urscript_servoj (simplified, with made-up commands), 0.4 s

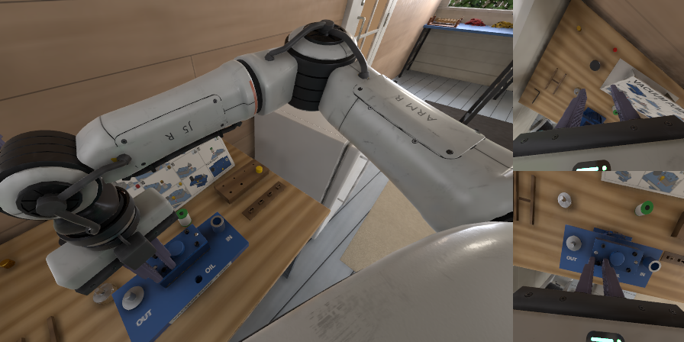R joints 102 -1 -95 101 -79 83 73, 319 80 935, 0 0 -100, 46 -89 0, 17. L joints 115 38 -99 70 -73 103 -83, 540 282 1087, 0 0 -100, 91 -41 0, 54. Torso joints 342. Base. Camera 143 -34 1312, 63 -29 -72, -42 -91 0
right: servoj([1.7811, -0.0148, -1.6636, 1.7600, -1.3816, 1.4404, 1.2776])
right: rq_move(220)
left: servoj([2.0156, 0.6707, -1.7352, 1.2167, -1.2816, 1.7979, -1.4453])
left: rq_move(146)
set_torso([0.342])
set_base([0.000, 0.000, 0.0000])

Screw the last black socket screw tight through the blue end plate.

right: servoj([1.7313, -0.0099, -1.6209, 1.7617, -1.4241, 1.4908, 0.3786])
